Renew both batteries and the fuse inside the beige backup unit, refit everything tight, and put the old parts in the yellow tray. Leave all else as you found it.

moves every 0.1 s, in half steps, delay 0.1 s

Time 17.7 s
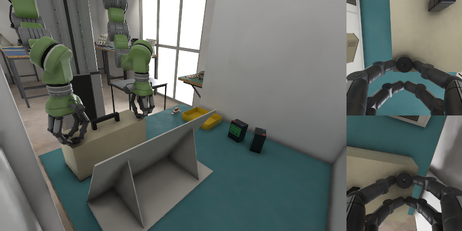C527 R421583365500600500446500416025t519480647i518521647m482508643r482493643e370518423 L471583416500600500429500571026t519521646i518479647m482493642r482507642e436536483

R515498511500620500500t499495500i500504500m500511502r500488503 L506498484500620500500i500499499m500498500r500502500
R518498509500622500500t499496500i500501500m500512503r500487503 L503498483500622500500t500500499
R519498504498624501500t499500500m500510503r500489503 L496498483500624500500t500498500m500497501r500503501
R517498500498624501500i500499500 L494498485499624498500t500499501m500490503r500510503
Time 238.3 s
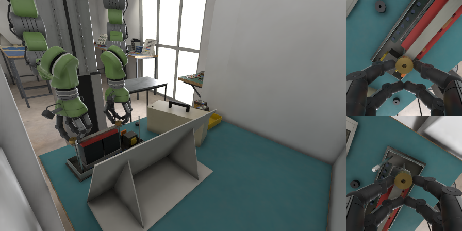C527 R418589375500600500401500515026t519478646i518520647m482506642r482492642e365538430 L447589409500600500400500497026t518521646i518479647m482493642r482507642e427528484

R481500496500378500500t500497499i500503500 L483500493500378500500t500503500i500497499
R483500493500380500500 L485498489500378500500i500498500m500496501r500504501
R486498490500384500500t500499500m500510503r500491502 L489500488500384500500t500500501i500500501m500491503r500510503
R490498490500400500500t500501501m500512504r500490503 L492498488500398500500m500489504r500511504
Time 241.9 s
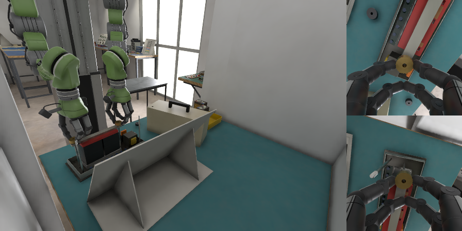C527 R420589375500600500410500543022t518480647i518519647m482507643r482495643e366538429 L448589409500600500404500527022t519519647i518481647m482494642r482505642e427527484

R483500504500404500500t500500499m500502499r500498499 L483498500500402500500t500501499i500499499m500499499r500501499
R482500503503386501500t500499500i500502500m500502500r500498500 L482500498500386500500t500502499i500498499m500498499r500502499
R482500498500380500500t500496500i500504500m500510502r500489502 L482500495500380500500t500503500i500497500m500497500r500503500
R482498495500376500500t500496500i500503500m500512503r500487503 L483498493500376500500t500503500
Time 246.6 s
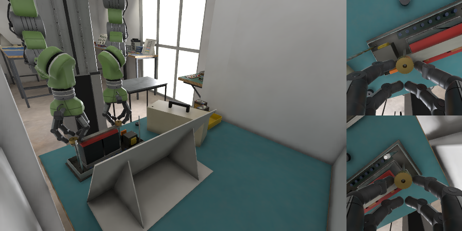C527 R416589375500600500407500462029t518477647i518522647m482510643r482490643e364537431 L444590409500600500416500446028t518523646i518478647m482491642r482509642e426529484

R488500489500388500500t500501500m500508502 L492498488500390500500t500499500m500490503r500510503
R493500490500418500500r500495501 L493498490498418501500t500499500m500489504r500511504
R496498498500460500500 L495498496497460499500m500491503r500509503
Rr500498500 L498500501500488500500
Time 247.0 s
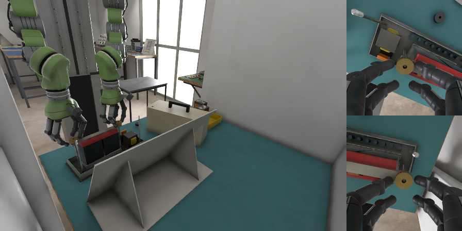C527 R414590372500600500459500409032t518476646i518524646m482522646r482478646e363535431 L443590406500600500476500403031t518523646i518477647m482483645r482518645e426530481

L499498503t500501500m500497501r500503501
hold
Rt500504500i500495500m500496500r500504500 Lt500496501i500505500m500504501r500496501
Lt500496500
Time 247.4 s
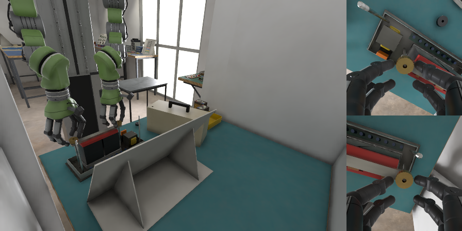C527 R413589372500600500464500407032t518476646i518524646m482523646r482476646e363534431 L442590406500600500482500402031t518524646i518477647m482477646r482523646e426530481

Rt500504500r500504500 Lt500495500i500505500m500505500r500495500
Rt500504500i500501500m500497500r500504500 Lt500498499i500502499m500502499r500498499
Rt500499500i500501500m500497501r500504501 Lt500485494i500522491m500521491r500480491
Rt500501500i500499500m500499501r500501501 Lt500471486i500540478m500538478r500462478
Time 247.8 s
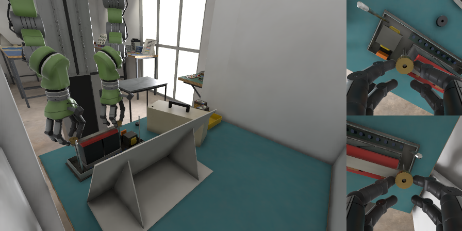C527 R413589372500600500463500407025t518480647i518521647m482519646r482481646e363534431 L442590406500600500481500402025t518521647i518480647m482482647r482518647e426530481

Rt500514494i500478491m500482492r500518492 Lt500463478i500549465m500544467r500456467
Rt500529486i500459478m500463478r500537478 Li500547466m500533474r500467475
Rt500537477i500450464m500456466r500545465 Lt501465480i500547468m500532477r500468477
Rt500536478i500452466m500467475r500534474 Lt501466481i500546470m500531479r500469479
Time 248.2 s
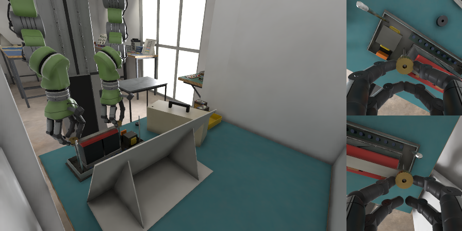C527 R413590372500600500463500407021t518482646i518519646m482505641r482495641e363534431 L442590406500600500481500402020t518518646i518482646m482496641r482505640e426530481

R503496505500522500500t501535479i500453468m500468477r500532476 L502496506499524498500t500467482i500545470m500530479r500470479
R508496509500564500500t501534480m500469478r500532477 L505496514499566498500i500545471m500530479r500470480
R514496513497600499500 L509496516500600500500t500468483i500544472m500529480r500471480
R516496513497618499500 L511498516500616500500t500469484i500542474m500528482r500472482
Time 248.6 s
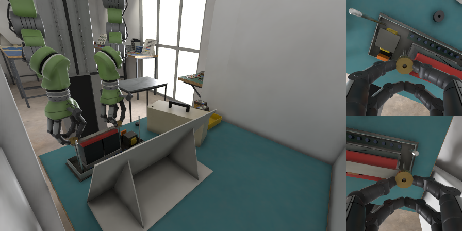C527 R413590373500600501446500416019t518483645i518518645m482505640r482495641e363535431 L443590407500600500461500408020t518518646i518482646m482495641r482505641e426530482

R518496509497624499500 L515498514500622500500t500470484m500527482r500473482
R519496504499626498500t500533481i500454469m500469478r500531478 L518496512500622500500t500470485i500541475m500527483r500474483
R519496499499622498500 L519496506500620500500t500471485i500541476m500526483
R517496496500618500500 L518498502499616498500i500540476
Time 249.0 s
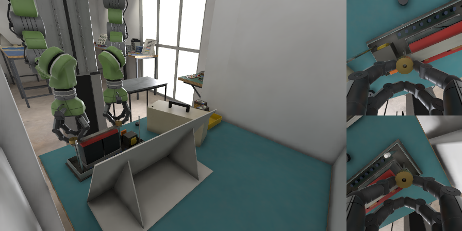C527 R417590376500600500401500486019t518483645i518518645m482505641r482495641e364537431 L445590409500600500405500469020t519518646i518482646m482495641r482505641e426528484

R511496495498590501500i500455470m500470479 L513498501499588498500t499471486i500539477m500525484r500475485
R502496496498546501500 L506498501500544500500
Rt501533482i500455471r500530479
Lt500472486i501538478m500524485r500476485
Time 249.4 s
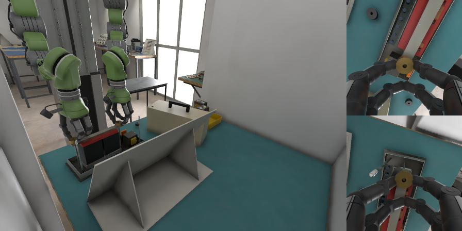C527 R420590375500600500411499545019t517483645i518518646m482505641r482495641e367538429 L448590409500600500404500529020t518519646i518482646m482495642r482505642e427526484

Rm500470480 Lt500472487i501538479
R494498499499498498500t501518493i500475489m500484492r500517491 L498498504500496500500t500485495i500521492m500513494r500487494
R494498499499494498500t500501500i500500501m500499500r500501500 L498498504500492500500t499500500i500501500m500501500r500499500
R491498501498470501500t500499500i500501500m500501500r500499500 L493498505500468500500t500501500i500499500m500499500r500501500
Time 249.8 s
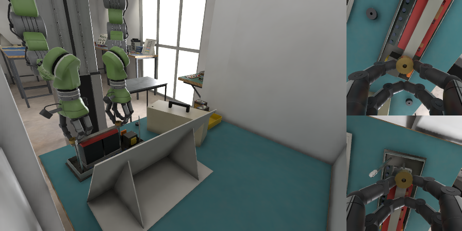C527 R420590375500600500410500544020t518482646i518518646m482505641r482495642e366538429 L448590409500600500404500528022t518519646i518482646m482495642r482505642e427526484

R487498502498434501500t500499499i500501499m500501499 L488498504500434500500t500501499m500499499r500501499
R482498503500404500500t500499499i500501499m500501499r500499499 L484498501500402500500t500501499i500499499m500499499r500501499
R480498502500388500500t500499499i500502499m500502499r500498499 L482498498500386500500t500502500i500499500m500498500r500502500
R480498499500378500500t500499500i500503500m500502500r500498500 L481498494500378500500t500504500i500496499m500497500r500503500
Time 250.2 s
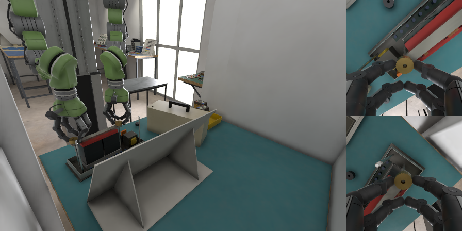C527 R417589375500600500400500494026t518478646i518520646m482508641r482493642e365537430 L446590409500600500403500476026t518522646i518479646m482492642r482507642e427528484

R482498495500376500500i500502500 L484498491499378498500t500503500i500497500
R484500491501382502500i500500501 L488500489499382498500t500501500i500499500m500493502r500507502
R489500488500390500500m500505502r500495502 L489500488500390500500t500499500m500490503r500510503
R493498490500418500500i500500501m500510503r500490503 L493498490498416501500i500500501m500489503r500511503
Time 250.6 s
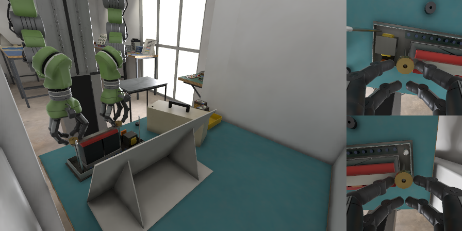C527 R414590373500600500439500421029t518477646i518522646m482509641r482491642e363535431 L443590407500600500455500411032t518524646i518477646m482488643r482512643e426530483

R497498495500458500500i500501500m500510504r500489504 L497498495498458501500m500492502r500508502
R498498501t501499501m500509503r500491503 Lm500495501r500505501
Rm500506502r500494502 L499498503500500500500m500497501r500503501
Ri500501500 Lm500498501r500502501
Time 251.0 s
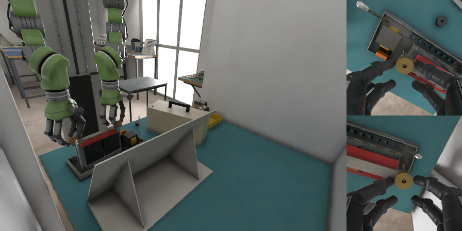C527 R413590372500600500464500407030t518477646i518523646m482520645r482480646e363534430 L442590406500600500481500402031t518524646i518476647m482478646r482522646e426531481

Rt500505500i500496500m500497501r500504500 Lt500496501i500506500m500503501r500497501
Rm500497501r500504500
Rt500505500i500496500m500496500r500504500 Lt500496500i500506499m500505500r500495500
Rt500500499i500501500m500495500r500504500 Lt500500499i500502499m500505500r500495500
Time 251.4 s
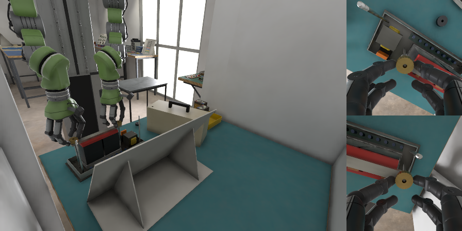C527 R413590372500600500464500407025t518480647i518521647m482519647r482482646e363534430 L442590406500600500481500402026t518521647i518480647m482480647r482520647e426530481

Rt500504498i500494498m500495498r500504498 Lt500496499i500505498m500503499r500497499
Rt500509497i500487496m500490496r500510496 Lt500491497i500511496m500508497r500492497
Rt500513496i500482494m500486494r500514494 Lt500487496i500517494m500513495r500487495
R499498503t500512496r500511496 Lt500487495i500519493m500513494r500487494
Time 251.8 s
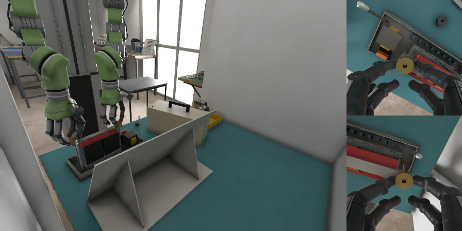C527 R413590372500600500464500407023t518481646i518520646m482512644r482489644e363534430 L442590406500600500481500402023t518520647i518481647m482486645r482514645e426530481

R502498506500524500500t500512496i500483494 L502498506500524500500t500487495i500519493m500509496r500491496
R505498511498566501500t500508497i500488496m500501501r500499501 L504498512500566500500r500496498
R510498515498600501500t500505498i500493498m500505502r500495502 L507498517500600500500m500504499
R515498514499616498500t500506499i500492498m500504502r500496502 L511498516500616500500
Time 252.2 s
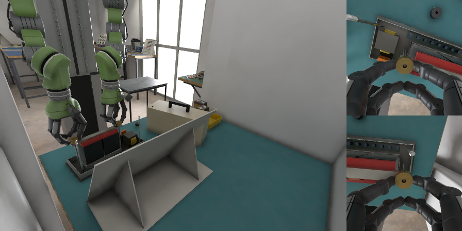C527 R414590373499600500437500422022t518481646i518519646m482507643r482493643e363535431 L443590407500600500452500412022t518519646i518481647m482494642r482506642e426530482

R517498510499620498500t500508498i500490497m500501501r500499501 L515498514500620500500
R517498507500624500500t500509497i500488496m500497499r500503499 L517498510499622498500
R517500503500622500500t501510496i500486495m500495498r500505498 L517498507499620498500
R516500499498616501500t501512496i500485495m500494498r500506498 L517498503500616500500
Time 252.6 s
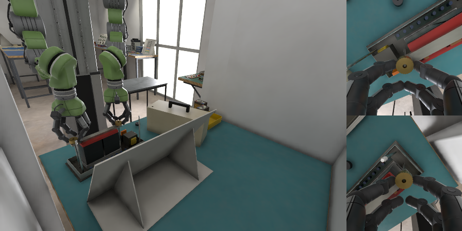C527 R418590375500600500400500497023t518481647i518519646m482508643r482492643e365537431 L446590409500600500402500479022t518519646i518481647m482494642r482506642e426529484

R512498499498588501500t501513495i500484494m500495497r500505497 L513498501500588500500
R504498499500544500500 L506498501500544500500
R498498501m500496498r500504498
hold
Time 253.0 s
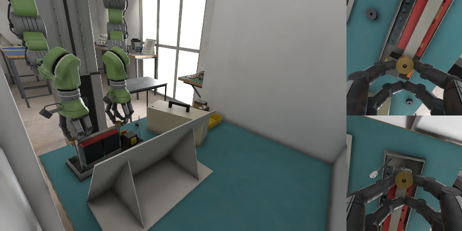C527 R420590375500600500411500546022t519481646i518519646m482506642r482494642e366538429 L448590409500600500404500529022t518519646i518481647m482494642r482506642e427527484

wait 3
L498496504
hold
hold
R495498503500494500500t500509497i500488496m500497499r500503499 L497498502500496500500t500491497i500514495m500503499r500497499
R493498505500482500500t500503499i500496499m500499500r500501500 L495496503500484500500t500497499i500505499m500501500r500499500
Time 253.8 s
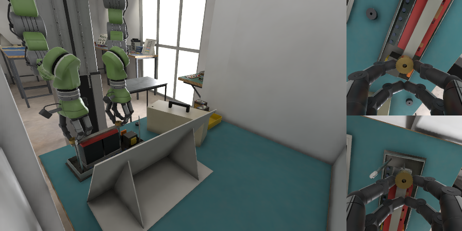C527 R420590375500600500411500546022t519481646i518519646m482506642r482494642e366538429 L448590409500600500404500529022t518519646i518481647m482494642r482506642e427527484

R489498505500450500500t500499500i500501500m500501500r500499500 L489496505500450500500t500501500i500499500m500499500r500501500
R483498504500418500500t500499500m500501500r500499500 L485498503500416500500t500501500i500499500m500499500r500501500
R481498504500394500500t500499500i500502500m500502500r500498500 L481498501500394500500t500502500i500499500m500498500r500502500
R481500501500382500500t500498500i500503500m500503500r500497500e491500504 L481498496500382500500t500502500i500498500m500497500r500503500e498504497
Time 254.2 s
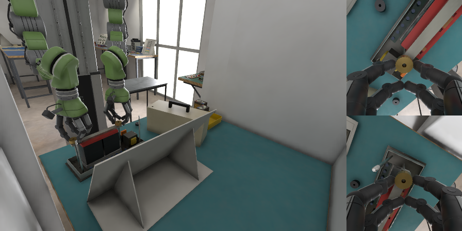C527 R418589375500600500401500515025t519479647i518520646m482508643r482492643e365537430 L447590409500600500400500496026t518521647i518479647m482493643r482508642e427528484

R482500495500378500500t500497499i500504500m500504500r500496500 L483500493499378498500t500503500i500497499m500496500r500504500e495506493
R484500491500378500500i500502500 L485500489499378498500t500501500i500497499e498508489
R486500490500384500500m500505501r500495501 L491498487498386501500i500498500m500491502r500508502e498508487
R489498491500400500500t500501500m500509502r500491502 L492498488498400501500m500490503r500510503e501506487
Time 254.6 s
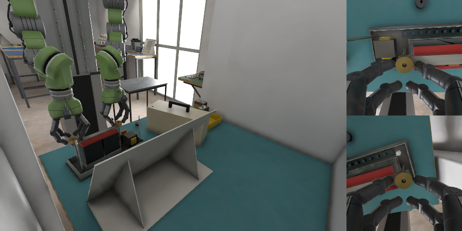C527 R415590374500600500425500434032t519476646i518524647m482511643r482489643e363536431 L443590408501600500438500422031t518523647i518476647m482489643r482511642e426529483

R494498495500438500500m500509503r500491503 L495498493500438500500t500501500i500501500m500490503r500510503e500504490
R499498498500476500500m500508502r500492502 Li500501500r500507502
R499498503m500505502r500495502 L499500503500496500500m500496501
Lr500502501
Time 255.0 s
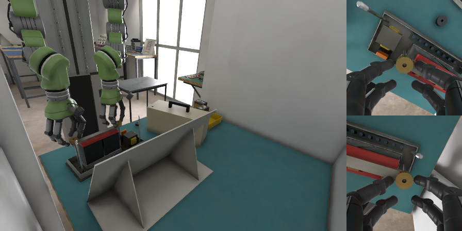C527 R413590372500600500464500407031t519476646i518524647m482520645r482480645e363535430 L442589406500600500481500402032t518524647i518476647m482479646r482521645e426530481

Rr500498501
Rm500501500 L499498503
Rm500501500
Rt500504500i500495500m500496500r500505500 Lt500495500i500505500m500504500r500496500
hold
Rt500504500i500495500 Lt500495500i500506500r500495500
